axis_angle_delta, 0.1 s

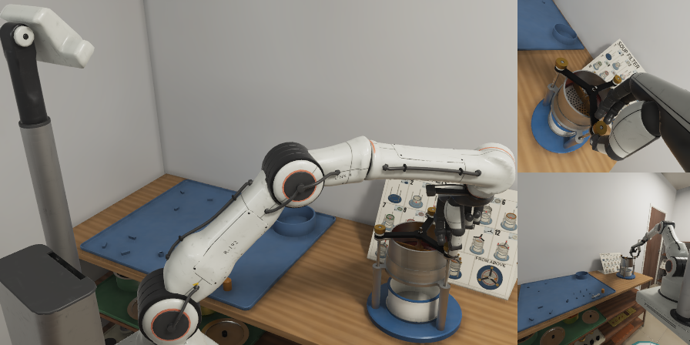R 697 -258 273, -1 0 -100, 73 69 -1, 31, tips 22 38 177, 33 90 178, 9 90 178, -14 57 94, -30 56 84. Base. Camera -442 -795 1036, 63 65 -42, 71 -71 -4

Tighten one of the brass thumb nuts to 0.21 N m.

position: 0.0 0.0 0.0; gripper: 2.7; thumb: 0.0 0.0 0.0; index: 0.0 -0.4 0.0; middle: 0.0 -0.4 0.0; ring: 0.0 0.1 -0.1; little: 0.1 0.0 -0.1
base: 0.0 0.0 0.0
